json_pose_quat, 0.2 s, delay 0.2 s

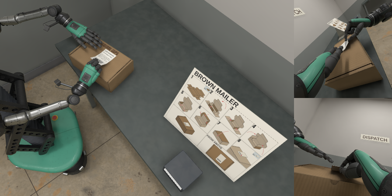R 491 -19 938, 57 73 -38, 50 5 86, 0, tips 15 44 124, 16 55 125, 6 45 63, -10 43 56, -22 41 51. L 468 129 908, 16 -19 -97, -62 74 -25, 30, tips 55 -104 74, 27 -143 97, 4 -154 102, -18 -145 97, -40 -123 85. Base. Camera 457 -738 1794, 20 44 -87, 93 -38 2
{"right": {"position": [0.491, -0.019, 0.938], "rotation": [0.082, 0.412, 0.720, 0.551], "gripper": 0.000, "thumb": [0.015, 0.044, 0.124], "index": [0.016, 0.055, 0.125], "middle": [0.006, 0.045, 0.063], "ring": [-0.010, 0.043, 0.056], "little": [-0.022, 0.041, 0.051]}, "left": {"position": [0.468, 0.129, 0.908], "rotation": [0.043, -0.338, 0.933, -0.120], "gripper": 0.030, "thumb": [0.055, -0.104, 0.074], "index": [0.027, -0.143, 0.097], "middle": [0.004, -0.154, 0.102], "ring": [-0.018, -0.145, 0.097], "little": [-0.040, -0.123, 0.085]}, "base": [0.000, 0.000, 0.000]}

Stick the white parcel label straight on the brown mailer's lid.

{"right": {"rotation": [0.082, 0.413, 0.720, 0.552], "thumb": [0.017, 0.048, 0.122], "index": [0.017, 0.049, 0.123], "little": [-0.021, 0.041, 0.051]}, "left": {"position": [0.488, 0.094, 0.900], "rotation": [0.043, -0.334, 0.934, -0.120], "ring": [-0.018, -0.144, 0.098]}}
